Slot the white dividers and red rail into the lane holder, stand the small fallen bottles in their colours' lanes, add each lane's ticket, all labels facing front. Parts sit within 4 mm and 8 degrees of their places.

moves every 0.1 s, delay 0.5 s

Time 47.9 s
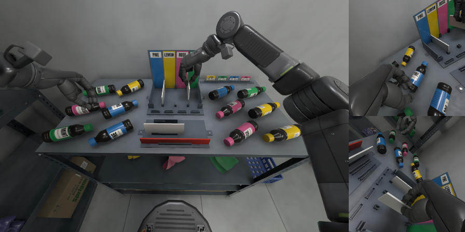C548 R517569364496599511400496505000t515539624i524553626m506554625r490542556l478542551e585545301 L432561321517598500499500400013t515467625i524439625m507438625r490460566l479461560e367542248 E502540

R501500498501501501500
R501501497501502501500
R502501497501502501500
hold
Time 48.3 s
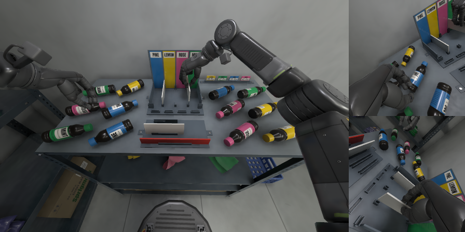C548 R517572366496599511400496504000t515539624i524553626m506554625r490542556l478542551e585546301 L432561321517598500499500400013t515467625i524439625m507438625r490460566l479461560e367542248 E502540

hold
hold
R501500501501501501500
R502501502
R502503502
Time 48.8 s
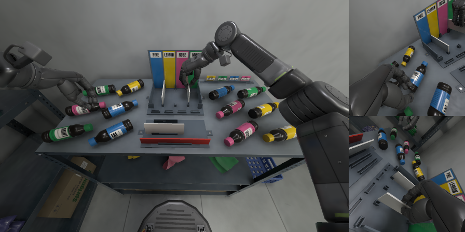C548 R517573365496599512400495506000t515539624i524553626m506554625r490542556l478542551e587547301 L432561321517598500499500400013t515467625i524439625m507438625r490460566l479461560e367542248 E502540

R502504501501500500500
R501507500
R501510500
R501512500
R501512499
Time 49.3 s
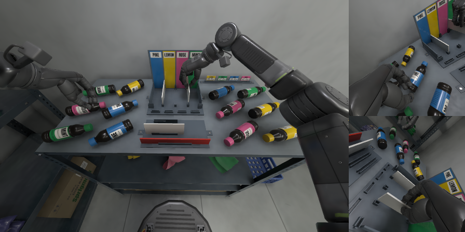C548 R518573366495599513400494507000t515539624i524553626m506554625r490542556l478542551e587548301 L432561321517598500499500400013t515467625i524439625m507438625r490460566l479461560e367542248 E502540

R501510499499500500500
R501508499
hold
hold
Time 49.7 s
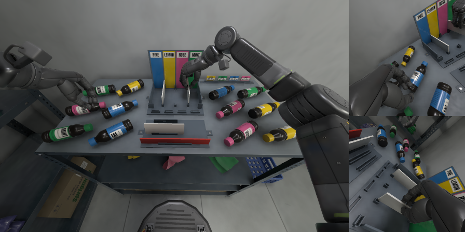C548 R518577366495599514400494507000t515539624i524553626m506554625r490542556l478542551e587550301 L432561321517598500499500400013t515467625i524439625m507438625r490460566l479461560e367542248 E502540

hold
Rt502507498i499495498m500497499 L515502496500500502500m500501500
Rt501502500i500498500m500499500 L531505494501500504500e508488520
R501499499t500499500i500501500m500501500 L550508492501500506500
